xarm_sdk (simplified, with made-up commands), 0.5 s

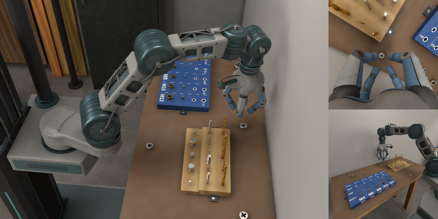R 647 108 100, -1 0 -100, 23 97 0, 35, tips 0 -27 157, 27 0 158, 0 27 157, -27 0 158. Base. Camera 510 -789 980, -9 70 -71, 99 12 -2
arm.set_servo_cartesian([646.7, 108.4, 100.4, 180.0, -0.6, 167.0])
arm.set_gripper_position(187)
arm.move_thumb(0.0, -27.5, 157.1)
arm.move_index(27.2, 0.0, 157.5)
arm.move_middle(0.0, 26.9, 157.3)
arm.move_ring(-26.8, 0.0, 157.6)
base.move(0.0, 0.0, 0.0)

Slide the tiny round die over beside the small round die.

arm.set_servo_cartesian([661.8, 110.4, 44.1, 179.7, 0.0, 165.8])
arm.set_gripper_position(189)
arm.move_thumb(0.0, -28.3, 157.9)
arm.move_index(27.3, 0.0, 157.5)
arm.move_middle(0.0, 26.8, 157.2)
arm.move_ring(-27.4, 0.0, 157.8)
